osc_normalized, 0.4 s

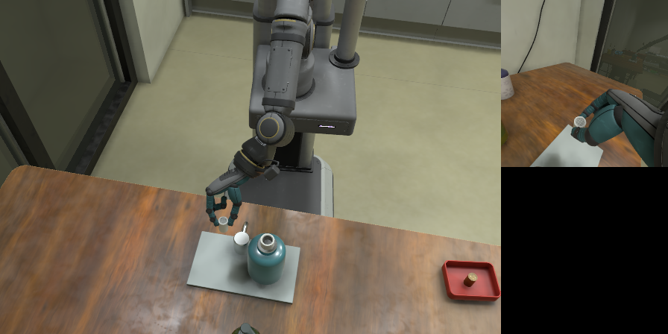R 570 -115 175, 56 6 -82, 10 -99 0, 7, tips 13 25 104, 14 52 105, 6 37 54. Base. Camera 1090 -10 1026, -61 -6 -79, -9 100 0

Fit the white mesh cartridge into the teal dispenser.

[0.065, 0.362, -0.014, 0.000, 0.000, 0.000, 1.00, 0.000, 0.000, 0.000, 0.000, 0.000, 0.000, 0.000, 0.006, -0.009, 0.000, 0.000, 0.000]
